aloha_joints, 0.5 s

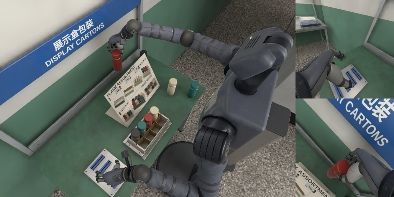R joints 72 22 -56 68 -131 73 -151, 719 -122 1201, 0 5 -100, 99 17 0, 32, tips 15 15 124, 15 79 125, 6 45 63, -10 43 56, -22 42 51. L joints -22 13 28 129 14 -61 65, 416 420 1052, 58 -28 -77, -43 -90 0, 86, tips 15 3 124, 24 -97 126, 7 -97 125, -10 -40 66, -22 -39 60. Torso joints 895. Base. Camera 178 531 2024, 23 -48 -85, -87 -49 4
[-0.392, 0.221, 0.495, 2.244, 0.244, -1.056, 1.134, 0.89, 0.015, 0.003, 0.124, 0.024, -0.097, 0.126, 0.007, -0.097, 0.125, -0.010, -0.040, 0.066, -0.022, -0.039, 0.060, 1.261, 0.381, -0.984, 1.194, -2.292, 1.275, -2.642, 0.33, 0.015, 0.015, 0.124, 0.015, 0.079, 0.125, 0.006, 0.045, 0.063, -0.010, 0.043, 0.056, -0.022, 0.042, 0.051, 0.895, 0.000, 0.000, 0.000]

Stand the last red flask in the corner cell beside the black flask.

[-0.392, 0.220, 0.495, 2.244, 0.244, -1.056, 1.134, 0.89, 0.015, 0.003, 0.124, 0.024, -0.097, 0.125, 0.007, -0.097, 0.125, -0.010, -0.040, 0.066, -0.021, -0.039, 0.060, 1.320, 0.388, -0.981, 1.472, -2.167, 1.443, -2.618, 0.18, 0.017, 0.034, 0.121, 0.017, 0.060, 0.123, 0.006, 0.045, 0.063, -0.010, 0.044, 0.056, -0.021, 0.041, 0.052, 0.896, 0.000, 0.000, 0.000]
